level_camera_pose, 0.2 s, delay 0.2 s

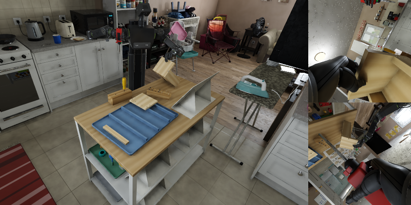R -254 429 1535, 35 5 -94, 93 10 35, 31, tips 13 -3 105, 21 44 100, 4 38 100, -12 40 99, -24 48 90. L 161 594 1517, -14 61 -78, 54 71 46, 8, tips 12 -28 104, 20 -49 105, 5 -50 105, -9 -36 47, -18 -35 43. Base. Camera 1646, 4 57 82, 100 -7 0
R437607634535505406593510535031t500500500i500500500m500500500r500500500l500500500 L540649629486561422554571546008t500500500i500500500m500500500r500500500l500500500 B500500500

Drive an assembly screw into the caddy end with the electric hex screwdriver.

R436607634535505406593510535017t496526502i495487493m501493495r504492494l503494497 L551647641477544413540585533000t505460473i496523488m499519488l501501501
